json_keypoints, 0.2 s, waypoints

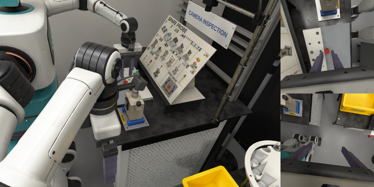R 230 -349 224, 0 0 -100, 0 -100 0, 128. L 460 162 87, 0 0 -100, -100 1 0, 35. Base. Camera 179 -633 653, 33 70 -63, 93 -35 9
{"right": {"points": [230.1, -349.7, 344.0, 230.2, -275.4, 224.2, 230.2, -423.4, 223.8]}, "left": {"points": [460.4, 162.7, 207.3, 433.0, 162.4, 87.3, 487.6, 162.1, 87.3]}, "base": [0.0, 0.0, 0.000]}

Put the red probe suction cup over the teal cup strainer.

{"right": {"points": [230.0, -349.8, 343.9, 230.1, -275.6, 224.1, 230.1, -423.6, 223.8]}, "left": {"points": [461.2, 167.3, 187.3, 434.2, 167.2, 67.2, 488.8, 167.0, 67.4]}, "base": [-0.1, 0.0, 0.000]}
